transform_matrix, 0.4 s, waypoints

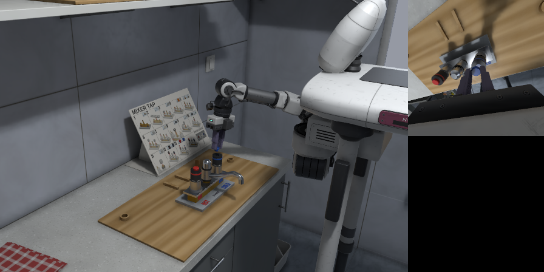R 626 -71 183, 3 14 -99, -18 -97 -15, 20. Base. Camera -73 1123 801, 50 -78 -39, -84 -55 3
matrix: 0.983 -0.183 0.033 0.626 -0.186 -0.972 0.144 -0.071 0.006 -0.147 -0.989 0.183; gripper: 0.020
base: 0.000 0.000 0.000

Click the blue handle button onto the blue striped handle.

matrix: 0.983 -0.184 0.028 0.621 -0.186 -0.970 0.159 -0.071 -0.002 -0.161 -0.987 0.173; gripper: 0.000
